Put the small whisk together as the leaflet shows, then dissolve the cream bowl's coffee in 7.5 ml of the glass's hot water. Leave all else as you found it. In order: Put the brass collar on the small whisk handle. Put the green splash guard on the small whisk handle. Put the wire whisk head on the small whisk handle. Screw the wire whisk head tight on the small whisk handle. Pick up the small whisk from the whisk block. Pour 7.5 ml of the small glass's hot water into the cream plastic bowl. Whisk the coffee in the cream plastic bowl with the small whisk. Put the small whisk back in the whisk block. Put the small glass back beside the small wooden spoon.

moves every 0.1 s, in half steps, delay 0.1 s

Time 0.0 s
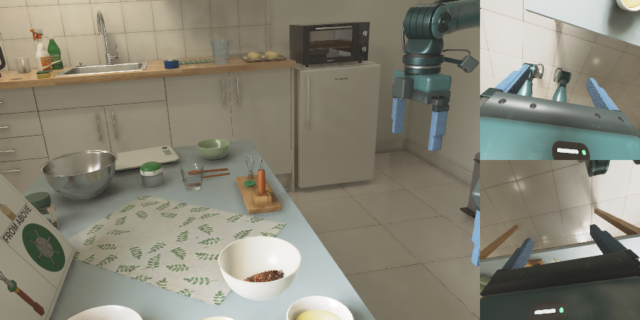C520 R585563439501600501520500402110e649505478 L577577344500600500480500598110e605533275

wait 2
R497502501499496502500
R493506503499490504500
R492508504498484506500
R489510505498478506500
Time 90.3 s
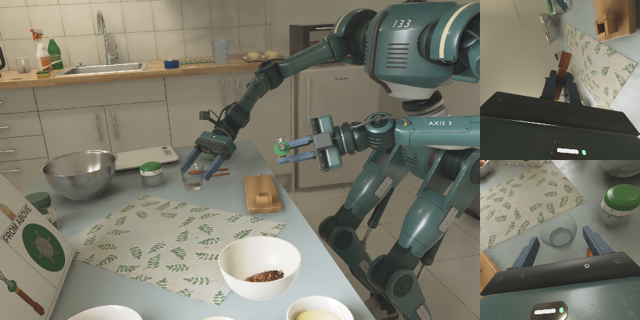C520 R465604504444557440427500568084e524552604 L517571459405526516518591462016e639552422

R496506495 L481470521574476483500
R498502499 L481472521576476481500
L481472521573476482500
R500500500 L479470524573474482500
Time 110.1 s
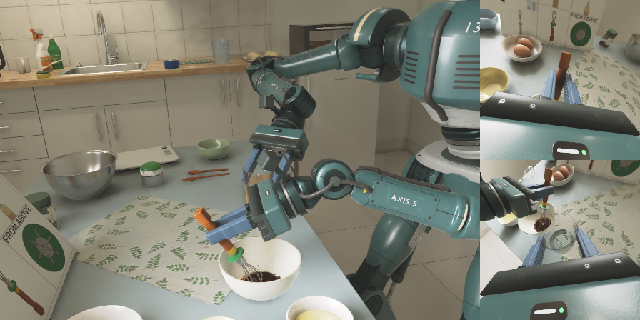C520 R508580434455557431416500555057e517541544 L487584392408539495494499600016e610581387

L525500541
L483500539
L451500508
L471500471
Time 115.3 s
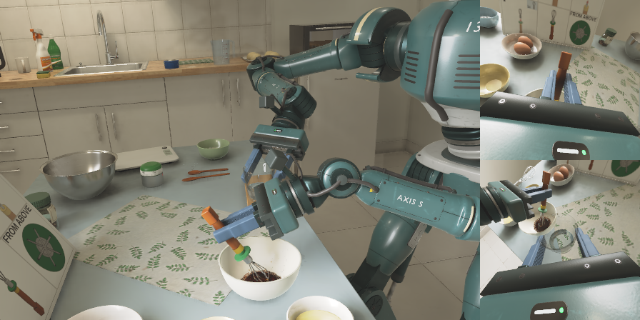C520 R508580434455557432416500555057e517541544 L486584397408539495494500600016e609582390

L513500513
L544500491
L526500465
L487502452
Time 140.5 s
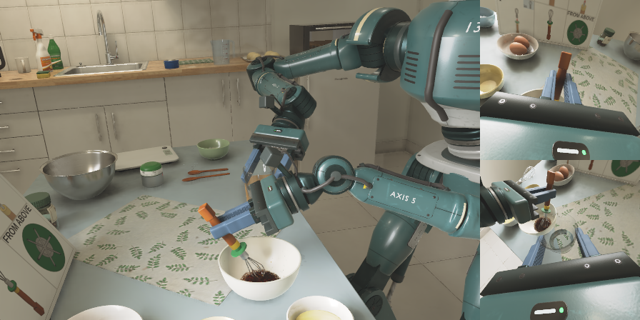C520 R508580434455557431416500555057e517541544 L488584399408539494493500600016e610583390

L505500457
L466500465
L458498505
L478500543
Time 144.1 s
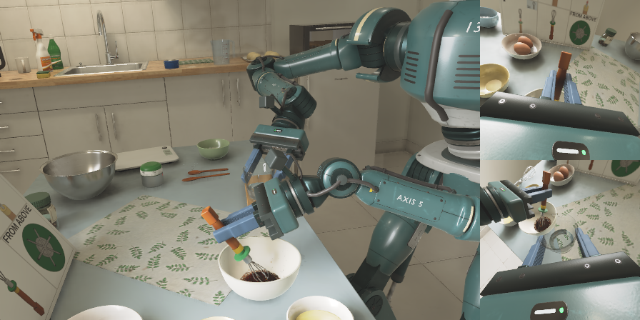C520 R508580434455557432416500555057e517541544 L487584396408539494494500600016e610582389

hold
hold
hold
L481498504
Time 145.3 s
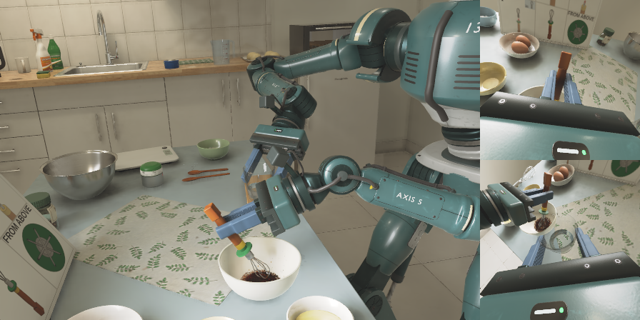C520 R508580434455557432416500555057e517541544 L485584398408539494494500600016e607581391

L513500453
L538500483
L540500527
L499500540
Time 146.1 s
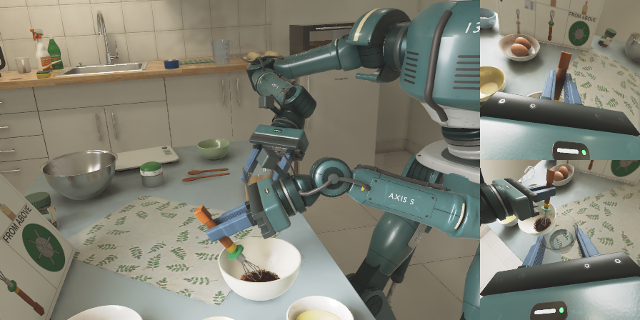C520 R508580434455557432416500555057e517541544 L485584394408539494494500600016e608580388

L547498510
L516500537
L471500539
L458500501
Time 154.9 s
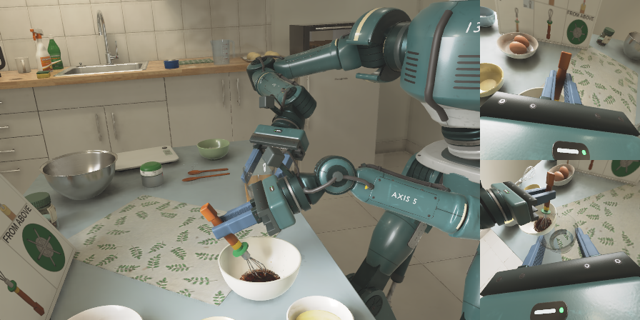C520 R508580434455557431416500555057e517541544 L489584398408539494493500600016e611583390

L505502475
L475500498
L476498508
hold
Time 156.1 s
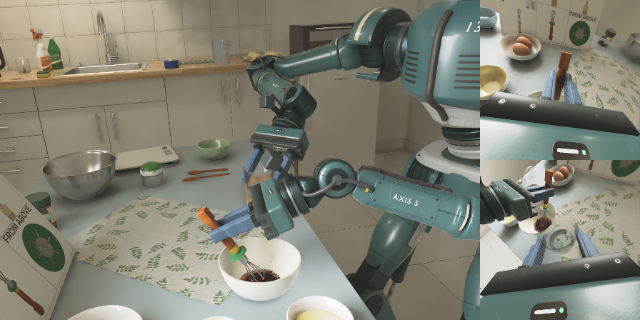C520 R508580434455557432416500555057e517541544 L484584396408539494494500600016e607580390

L534500468
L542500499
L524498540
L483500539
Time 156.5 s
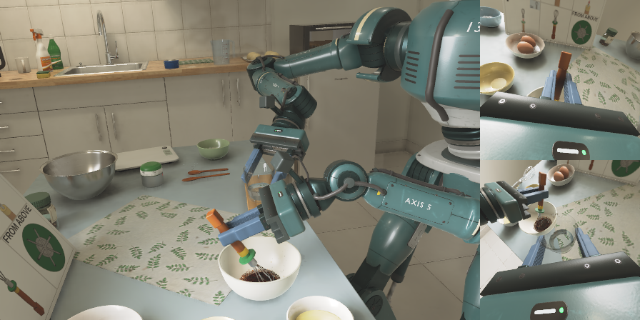C520 R508580434455557432416500555057e517541544 L490584396408539494494500600016e612583389

L453500509
L471500471
L511500455
L537498484
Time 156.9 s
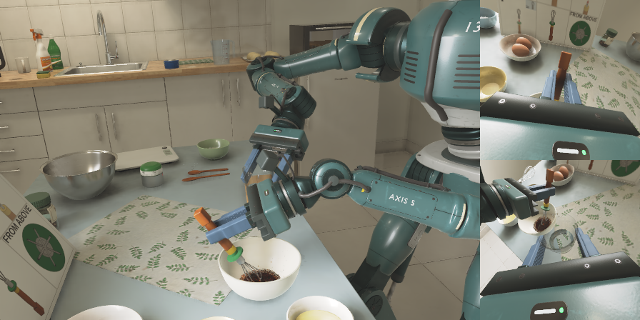C520 R508580434455557432416500555057e517541544 L486584393408539494494500600016e609581388

L540498527
L500500539
L458500527
L462500484
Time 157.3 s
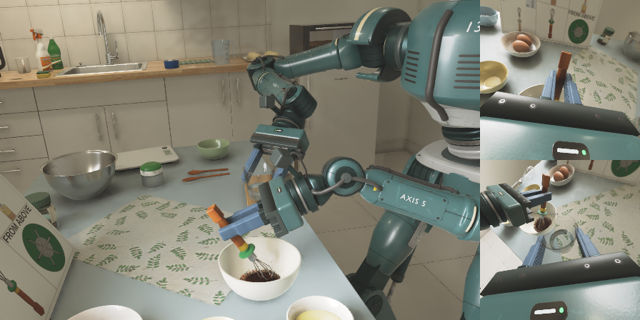C520 R508580434455557432416500555057e517541544 L486584399408539494494500600016e608582391

L494500452
L530500470
L547498510
L516500537
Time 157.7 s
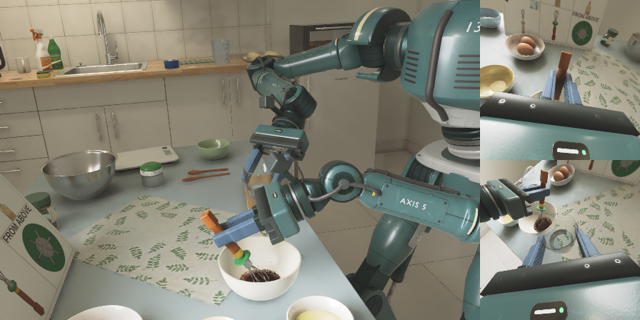C520 R508580433455557432416500555057e517541544 L490584394408539494494500600016e612583388

L471500539
L459500504
L476500460e484476474
L517498461
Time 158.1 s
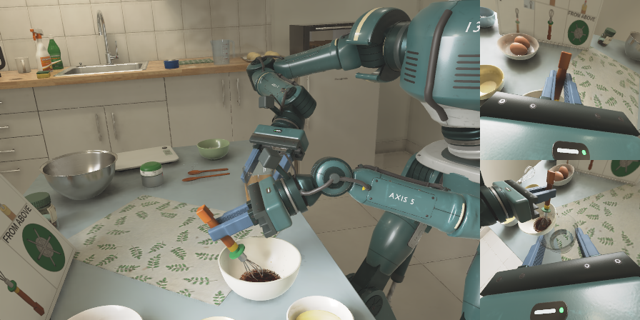C520 R508580434455557432416500555057e517541544 L484584395408539494494500600016e607580389

L547500491
L527500531
L487498547
L463500516
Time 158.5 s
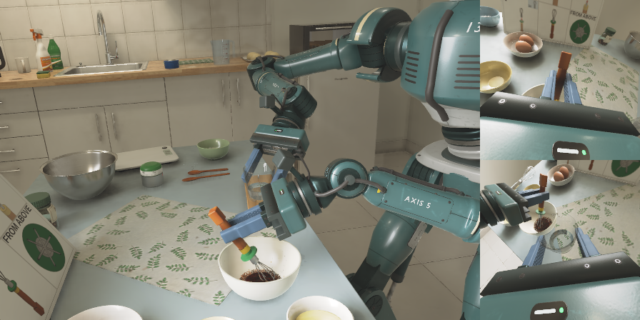C520 R508580434455557432416500555057e517541544 L488584398408539494494500600016e610583390

L461500471
L501500460
L541500475
L539500514
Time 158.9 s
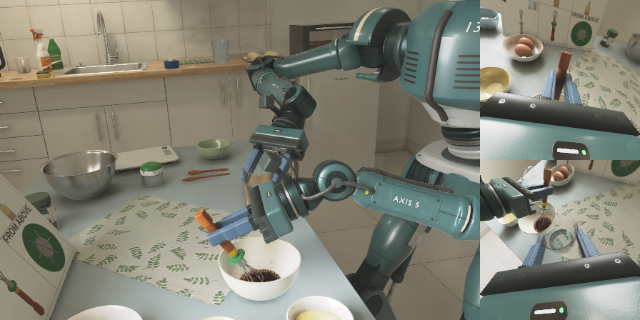C520 R508580433455557431416500555057e517541544 L488584393408539494494500600016e611581387

L507498546
L470498530
L453500490
L486500464
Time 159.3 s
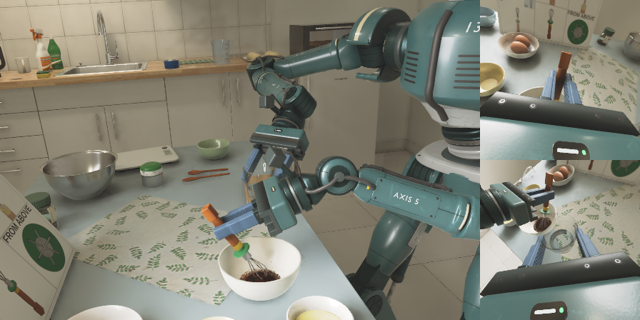C520 R508580434455557432416500555057e517541544 L484584397408539494494500600016e607581391

L529500461
L542498499
L526498540
L484500538
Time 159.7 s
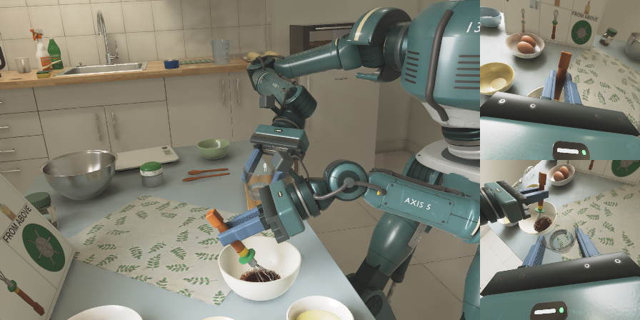C520 R508580434455557432416500555057e517541544 L490584397408539494494500600016e612583389

L453500509
L470500473
L510500453
L538498483
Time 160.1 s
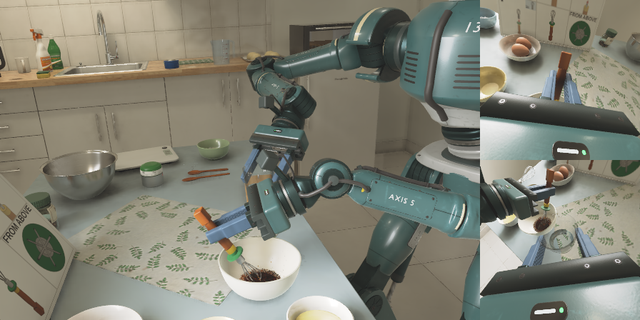C520 R508580434455557432416500555057e517541544 L486584393408539494494500600016e609581388

L540498527e530520501
L499500540e495506518
L461500529
L473500501
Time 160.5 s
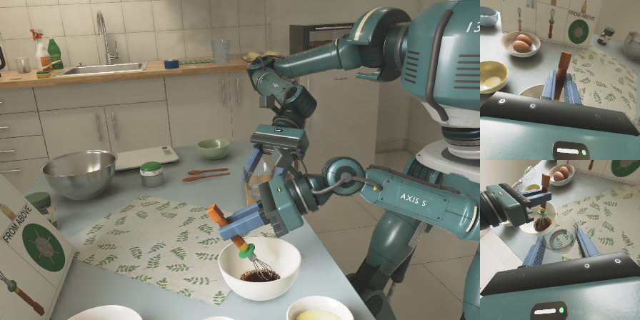C520 R508580434455557432416500555057e517541544 L486584399408539494494500600016e609582391

L505500479
L513500480
hold
hold
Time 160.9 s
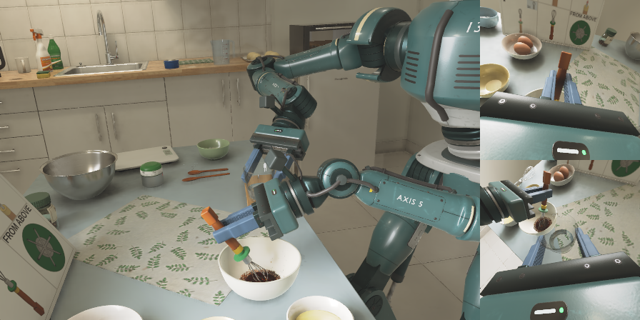C520 R508580434455557432416500555057e517541544 L487584396408539494494500600016e610581389

L502500501
hold
hold
hold
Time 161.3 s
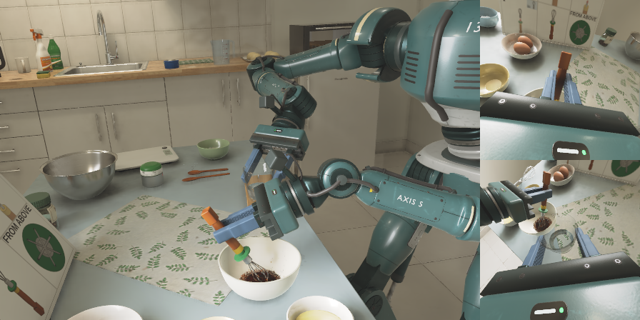C520 R508580434455557432416500555057e517541544 L487584396408539494494500600016e610582389

hold
hold
hold
hold
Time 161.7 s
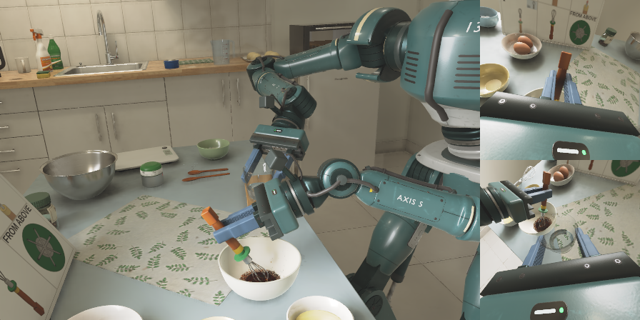C520 R508580434455557432416500555057e517541544 L487584396408539494494500600016e610582389

hold
hold
hold
hold
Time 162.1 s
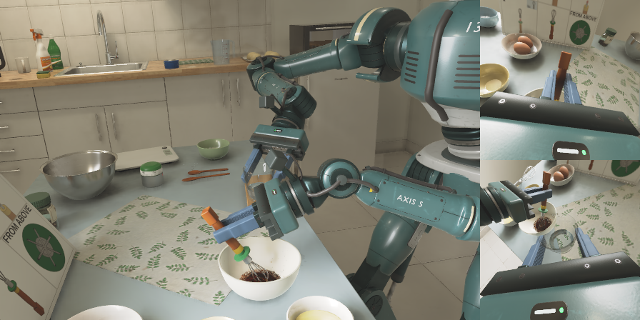C520 R508580434455557432416500555057e517541544 L487584396408539494494500600016e610582389

L500502500
L500504500
L500504500
hold
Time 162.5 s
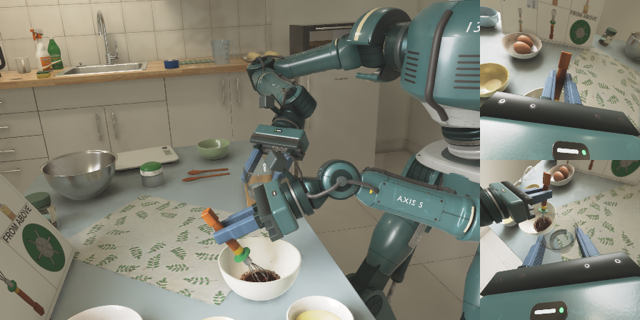C520 R508580434455557432416500555057e517541544 L487585396408539494494500600016e610582389

hold
hold
hold
hold
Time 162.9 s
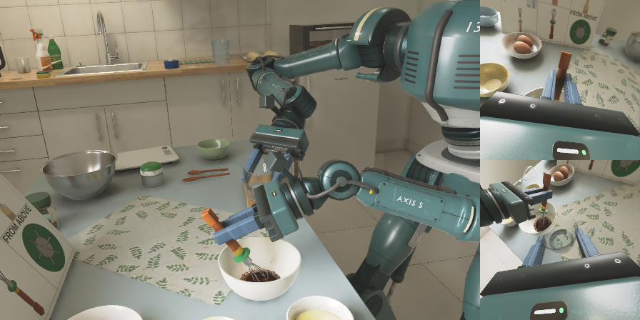C520 R508580434455557432416500555057e517541544 L487585396408539494494500600016e610582389

L500502500
hold
L500504500
hold
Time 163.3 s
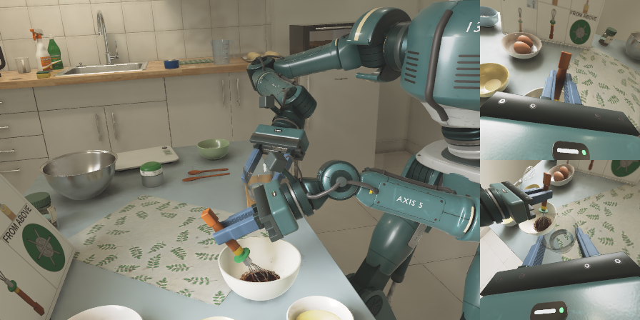C520 R508580434455557432416500555057e517541544 L487585396408539494494500600016e610582389

hold
hold
hold
hold
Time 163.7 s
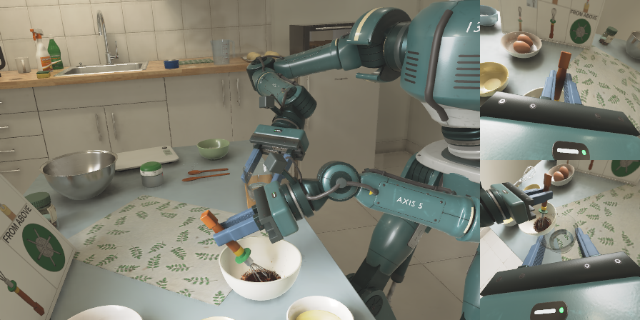C520 R508580434455557432416500555057e517541544 L487586396408539494494500600016e610582389

hold
hold
L499498502
L485496514
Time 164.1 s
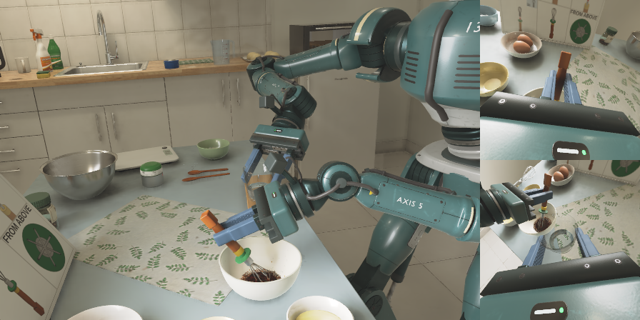C520 R508580434455557432416500555057e517541544 L487586396408539494494500600016e610582389

L479494524
L513496513
L544498491
L526500465
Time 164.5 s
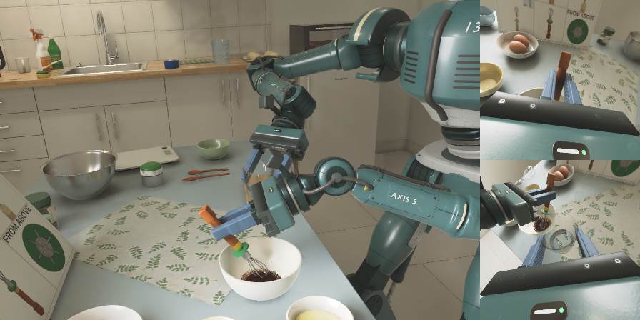C520 R508580434455557431416500555057e517541544 L489585398408539494494500600016e611583390

L485500454
L460500485
L459498525
L496498541
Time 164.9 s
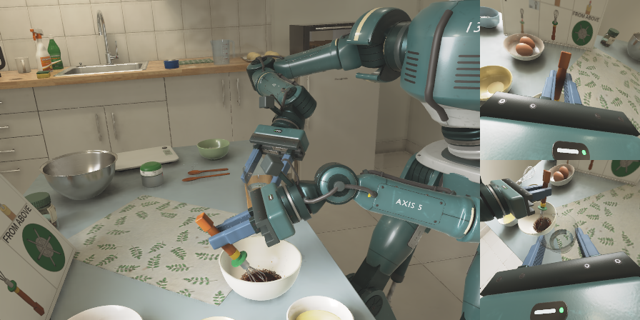C520 R508580434455557432416500555057e517541544 L483585395408539495494500600016e607580390

L537498535
L543500493
L522500457
L483502462
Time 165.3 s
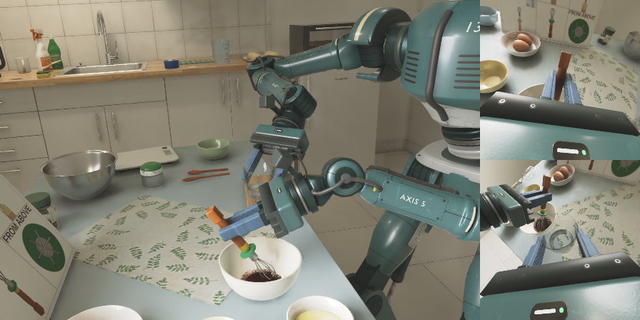C520 R508580434455557432416500555057e517541544 L490585395408539494494500600016e612583388

L453498487
L466498528
L501498549
L534500525
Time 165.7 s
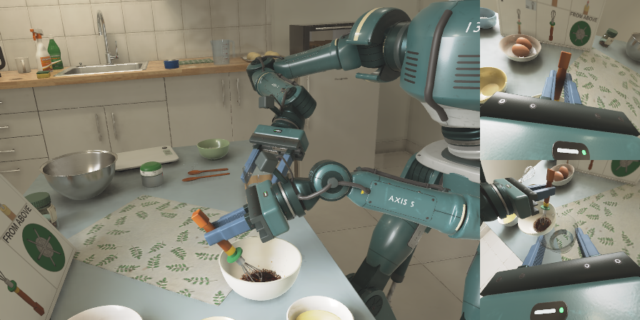C520 R508580434455557432416500555057e517541544 L485585398408539494494500600016e607581392

L547500488e541514475
L515502460e518494466
L476500457
L457498495
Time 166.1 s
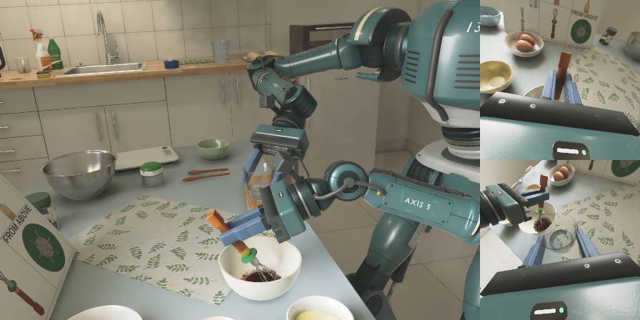C520 R508580434455557432416500555057e517541544 L487585392408539494494500600016e610581387

L466498535
L508498542
L544502525
L538500483
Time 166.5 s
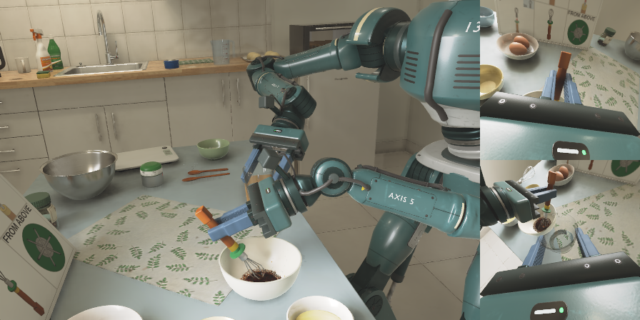C520 R508580434455557431416500555057e517541544 L488585399408539494494500600016e610583391

L510500453
L474500468
L454500500
L476498535
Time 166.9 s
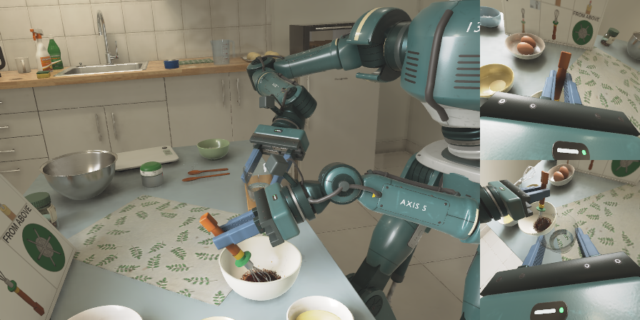C520 R508580434455557432416500555057e517541544 L484585393408539495494500600016e608580388

L515498546
L539500514
L540500476
L505500457
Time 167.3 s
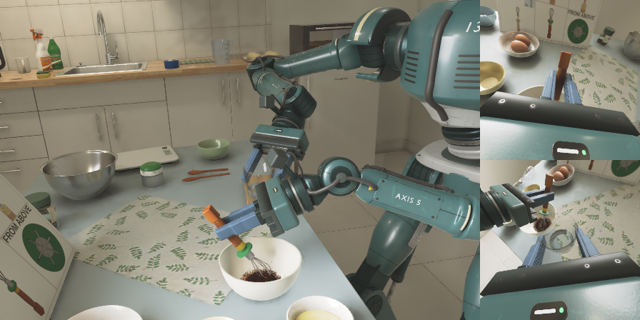C520 R508580434455557432416500555057e517541544 L490585396408539494494500600016e612583389

L466500465
L458500505
L478500543
L517498538
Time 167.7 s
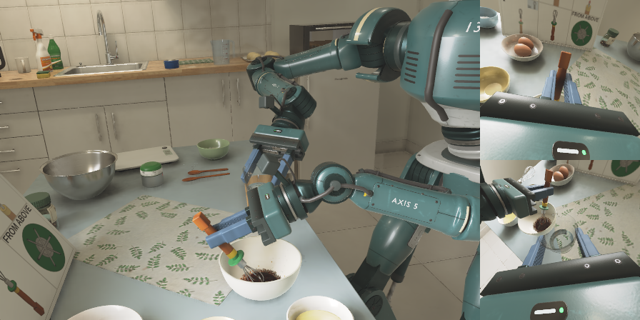C520 R508580434455557432416500555057e517541544 L484585397408539494494500600016e607581391

L547498513
L532500474e532506471
L498500453
L466500475
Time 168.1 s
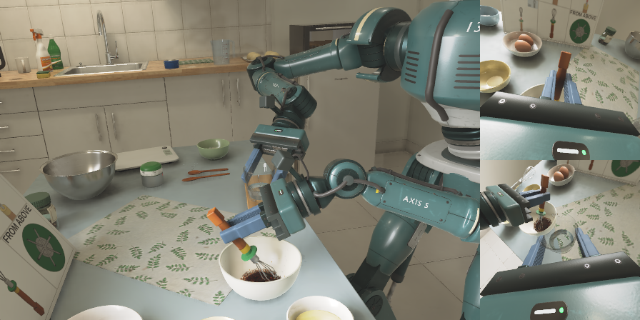C520 R508580434455557432416500555057e517541544 L489585393408539494494500600016e612582387

L455500513
L485498540
L527498542
L543500505
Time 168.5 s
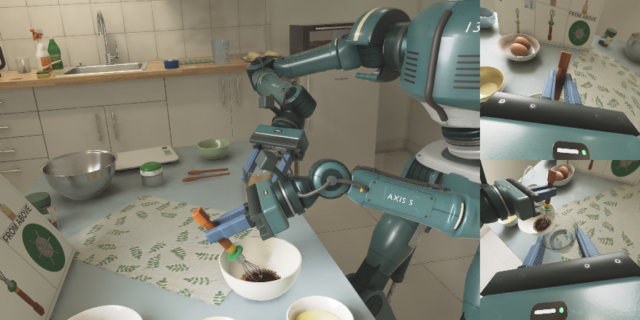C520 R508580434455557431416500555057e517541544 L486585399408539494494500600016e609582391

L534500468
L502502475
L477500499
L477498509
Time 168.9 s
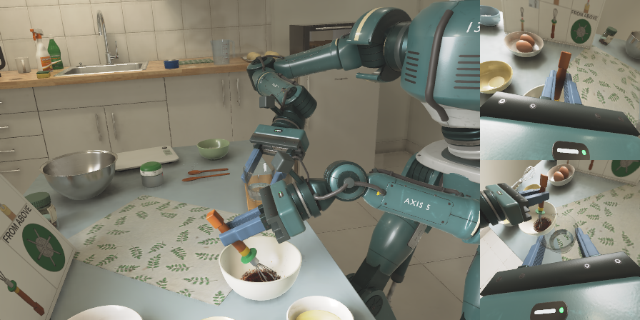C520 R508580434455557432416500555057e517541544 L488585395408539495494500600016e610582389

hold
hold
hold
hold
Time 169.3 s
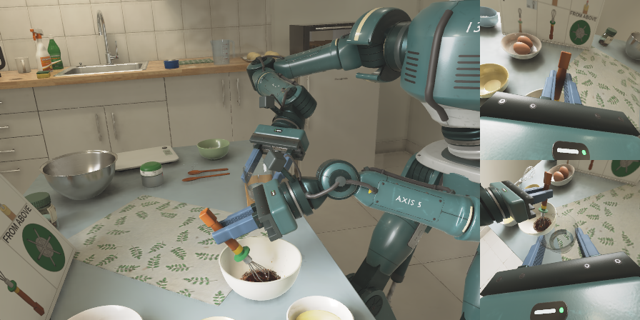C520 R508580434455557432416500555057e517541544 L487585396408539494494500600016e609582389

hold
L481500504
L467500502
L495500482
